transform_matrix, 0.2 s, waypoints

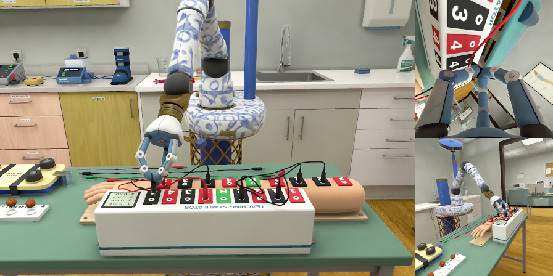R 717 -151 976, 74 -18 -65, 63 -16 76, 5, tips 0 -18 146, 7 0 142, -7 1 142. Base. Camera 1356 -24 1297, -94 -1 -34, -1 100 -2
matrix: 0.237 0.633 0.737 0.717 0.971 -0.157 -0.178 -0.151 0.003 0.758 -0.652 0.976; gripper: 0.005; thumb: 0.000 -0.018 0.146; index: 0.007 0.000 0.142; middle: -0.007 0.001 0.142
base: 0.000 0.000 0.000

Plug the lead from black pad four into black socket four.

matrix: 0.238 0.632 0.738 0.717 0.971 -0.157 -0.178 -0.159 0.003 0.759 -0.651 0.966; gripper: 0.000; thumb: 0.000 -0.017 0.145; index: -0.005 -0.001 0.136; middle: 0.005 -0.002 0.135
